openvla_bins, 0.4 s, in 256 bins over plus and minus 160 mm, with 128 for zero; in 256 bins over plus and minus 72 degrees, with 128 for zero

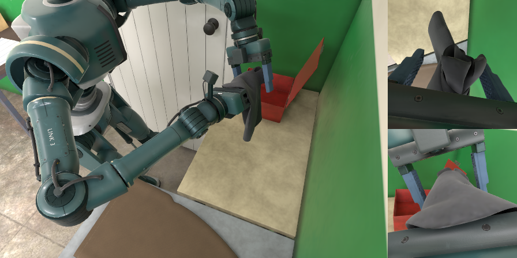R 152 -124 674, 74 -53 42, 58 18 -80, 5. L 167 -115 690, 26 91 33, 63 11 -77, 85. Base. Camera 752, -4 -66 -75

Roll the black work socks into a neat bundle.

128 128 128 190 84 162 0 128 128 128 128 128 128 196 128 128 128
